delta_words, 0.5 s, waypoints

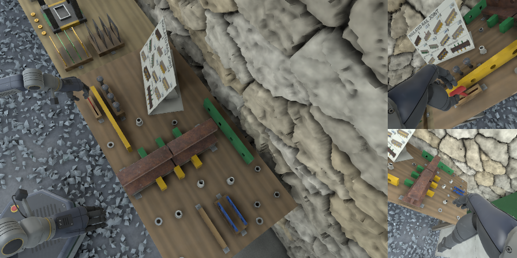R -292 899 73, 0 100 0, 92 0 39, 96, tips 15 -12 123, 21 106 124, 4 106 125, -13 107 122, -28 104 102. L -454 1103 627, 0 100 0, -85 0 -53, 19, tips 15 -30 124, 24 -64 125, 7 -65 125, -10 -40 66, -21 -39 59. Base. Camera 1286, 6 91 40, 100 -7 0

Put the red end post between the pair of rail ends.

R right 0 L right 10 down 25 away 31 ccw 2 open 3t500502500i500499500m500499500r500500499l500501501
